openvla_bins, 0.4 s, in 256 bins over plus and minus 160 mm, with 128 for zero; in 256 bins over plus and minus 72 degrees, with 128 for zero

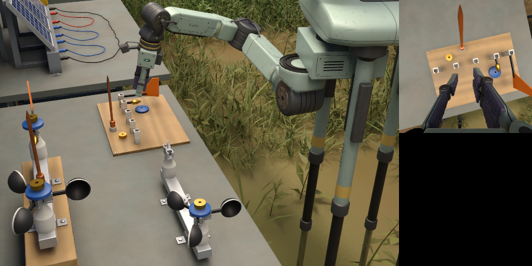R -194 -145 1644, -26 82 51, -7 -54 84, 32. Base. Camera 859, -1 -86 -51

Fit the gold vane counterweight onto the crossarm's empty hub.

107 116 197 125 117 112 68 128 128 128
